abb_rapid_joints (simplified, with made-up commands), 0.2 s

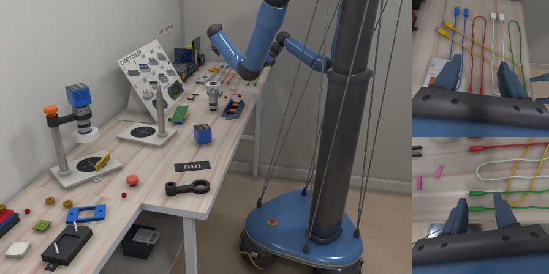R joints -11 -4 117 21 -83 146, 484 -58 69, 41 44 -80, 74 -67 0, 45. L joints -6 19 98 35 -82 137, 629 34 155, 43 -62 -66, -82 -57 0, 64. Torso joints 706. Base. Camera -932 1217 646, 74 -50 -45, -56 -83 -2
T_ROB_R: MoveAbsJ [-10.7,-3.9,117.2,21.3,-82.7,146.0], v10, fine, tool0;
T_ROB_R: g_MoveTo 44.8;
T_ROB_L: MoveAbsJ [-5.5,19.2,97.9,35.3,-82.0,136.8], v10, fine, tool0;
T_ROB_L: g_MoveTo 63.9;
Set_torso [706.1];
Set_base [0.0,0.0,0.0];

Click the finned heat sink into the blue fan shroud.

T_ROB_R: MoveAbsJ [-11.1,-0.1,112.8,25.8,-86.7,138.8], v150, fine, tool0;
T_ROB_L: MoveAbsJ [-0.7,21.7,88.4,39.5,-78.7,128.3], v300, fine, tool0;
Set_base [-0.1,0.0,0.0];
